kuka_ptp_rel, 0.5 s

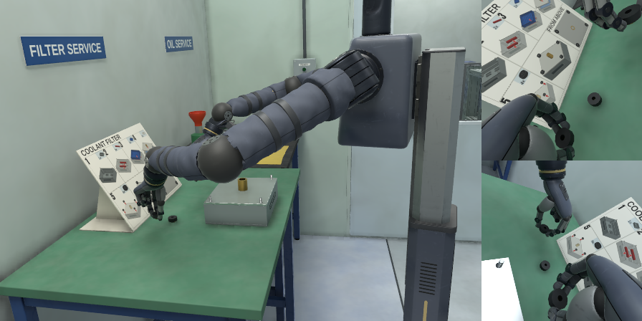R joints 76 15 -91 77 71 -45 10, 591 65 978, 1 0 -100, 57 82 0, 22, tips 15 27 124, 24 65 125, 6 64 126, -10 43 56, -22 42 50. L joints 55 50 -70 82 68 -42 1, 620 265 920, 1 0 -100, -87 49 -1, 22, tips 15 -29 124, 23 -65 125, 7 -66 125, -10 -43 56, -22 -42 51. Torso joints 800. Base. Camera -134 1120 1396, 45 -84 -28, -89 -46 -6

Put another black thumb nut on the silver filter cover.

R: PTP_REL {A1 -0.15, A2 17.29, A3 1.93, A4 19.06, A5 14.47, A6 -3.10, A7 -24.80}
R: GRIP(7.0)
L: PTP_REL {A1 -2.28, A2 -0.16, A3 1.49, A4 22.39, A5 -26.73, A6 -18.45, A7 42.71}
L: GRIP(7.2)
